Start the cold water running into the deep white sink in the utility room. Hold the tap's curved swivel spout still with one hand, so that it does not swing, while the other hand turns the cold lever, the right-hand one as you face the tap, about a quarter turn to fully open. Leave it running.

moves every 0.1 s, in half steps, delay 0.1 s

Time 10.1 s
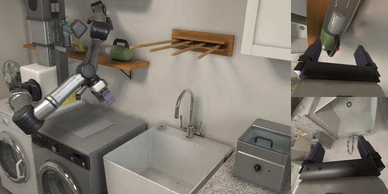C520 R457629580552585506447526581094e378630532 L433569756526592529529463588094e437555668

R503518485478488501500 L426502485517472521500e543530481
R505518485478488501494 L425508479513472520495e532528478
R504520483478488501500 L427512472511470520500
R502518481477486499487 L430516467508470523490
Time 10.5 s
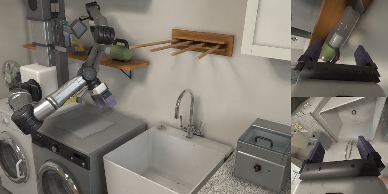C520 R458633576551586496440539570092e377630532 L417570752505590543516457589089e444561663

R504518481478486501500 L435518460506470523500
R504520481478486501492 L435520454506470523495
R502520481480484501500 L440522447503470522500
R501518479480484503493 L446526439499468523495
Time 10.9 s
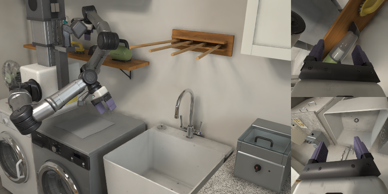C520 R458637572552585488433549555075e375631531 L403574742481587545504454589079e451569658

R501520479481484505500 L453528433497468523500e551550488
R501520479480484503493 L460528429497468521495e553554489
R499520480480482503500 L468528425497468521500e551560492
R499520480481482505493 L477528421497468521494e552566494
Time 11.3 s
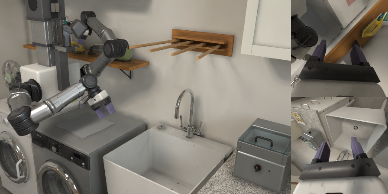C520 R458642567552584482425555538061e373631530 L394580726457582537490455589069e461581655

R501520479483482506500 L484528417494468520500
R501520477483482506494 L490526416492466518495
R498520476483482506500 L498524416492466516500
R497522478483480506497 L504522415492466516500
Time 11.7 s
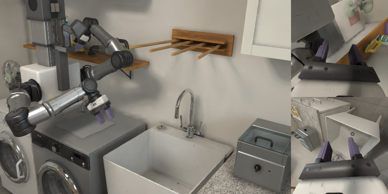C520 R458646563551583478419555520048e370632529 L392586708439576521475456586058e471596654

R497522478483480506500 L510520411491464514500e549572517
R497520478485480506500 L515520410491464514500e546572522
R497520478485480506500 L523518408491464513500e542574521
R496520476483480506500 L530516404491464513497e536576520
